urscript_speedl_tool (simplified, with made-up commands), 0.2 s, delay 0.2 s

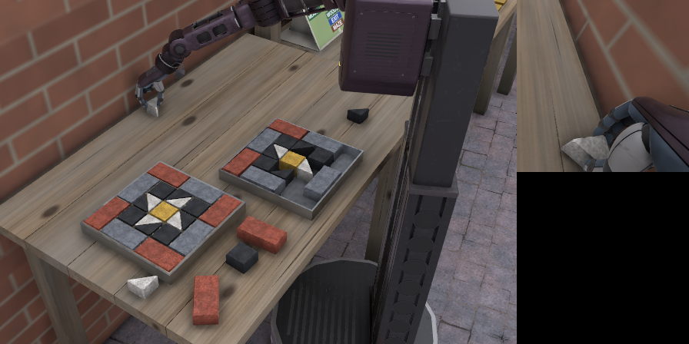R -307 971 1435, 0 100 0, -99 0 -12, 24, tips 13 20 105, 20 57 105, 5 56 105, -8 34 50, -18 34 46. Base. Camera 1002, 0 65 76, 100 0 0

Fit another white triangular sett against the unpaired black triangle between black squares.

speedl(in_tool([0.030, -0.036, -0.122, 0.00, 0.00, -0.19]), a=5)
rq_move(226)
set_thumb([0.000, 0.000, 0.000])
set_index([0.000, 0.000, 0.000])
set_middle([0.000, 0.000, 0.000])
set_ring([0.000, 0.000, 0.000])
set_little([0.000, 0.000, 0.000])
set_base([0.000, 0.000, 0.00])
